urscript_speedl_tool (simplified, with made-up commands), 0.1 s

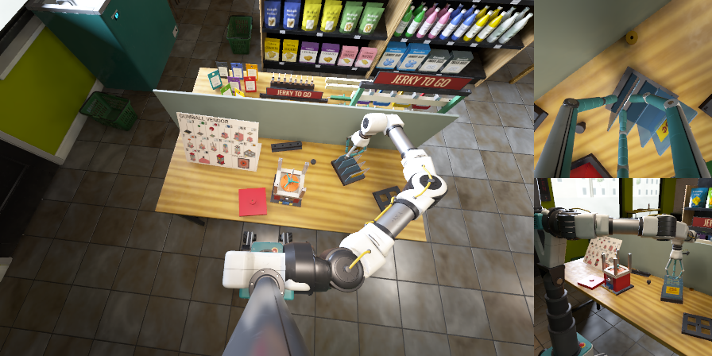R 459 1018 539, 0 100 0, 35 0 -94, 26, tips 0 -19 200, 17 10 199, -17 9 200. Base. Camera 1124, -1 93 36, 100 1 0

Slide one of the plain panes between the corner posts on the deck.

speedl(in_tool([0.000, 0.000, 0.000, 0.00, 0.00, 0.00]), a=5)
rq_move(231)
set_thumb([0.000, 0.012, 0.000])
set_index([0.000, 0.000, 0.000])
set_middle([0.010, -0.006, 0.000])
set_base([0.000, 0.000, 0.00])
